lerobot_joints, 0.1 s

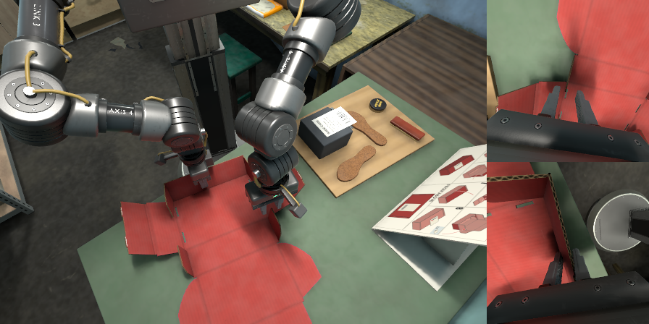R joints 76 16 -115 102 -63 -21 82, 420 -124 32, 4 0 -100, -100 -3 -4, 20. L joints 86 -10 -126 53 -58 16 -19, 592 20 92, 2 0 -100, 4 -100 0, 30. Torso joints 839. Base. Camera 832 -103 727, -52 14 -84, 34 94 -5
{"right_j1.pos": 75.6, "right_j2.pos": 15.8, "right_j3.pos": -115.5, "right_j4.pos": 101.7, "right_j5.pos": -63.2, "right_j6.pos": -21.1, "right_j7.pos": 82.4, "right_grip.pos": 19, "left_j1.pos": 85.8, "left_j2.pos": -9.8, "left_j3.pos": -126.2, "left_j4.pos": 52.6, "left_j5.pos": -57.8, "left_j6.pos": 16.0, "left_j7.pos": -19.2, "left_grip.pos": 28, "t1.pos": 839.5, "forward.pos": 0.0, "left.pos": 0.0, "turn_left.pos": 0.0}

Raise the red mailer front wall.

{"right_j1.pos": 73.6, "right_j2.pos": 15.3, "right_j3.pos": -116.2, "right_j4.pos": 97.9, "right_j5.pos": -61.8, "right_j6.pos": -19.1, "right_j7.pos": 79.5, "right_grip.pos": 9, "left_j1.pos": 79.1, "left_j2.pos": -13.2, "left_j3.pos": -128.0, "left_j4.pos": 39.7, "left_j5.pos": -55.8, "left_j6.pos": 14.5, "left_j7.pos": -25.4, "left_grip.pos": 28, "t1.pos": 836.5, "forward.pos": 0.0, "left.pos": 0.0, "turn_left.pos": 0.0}
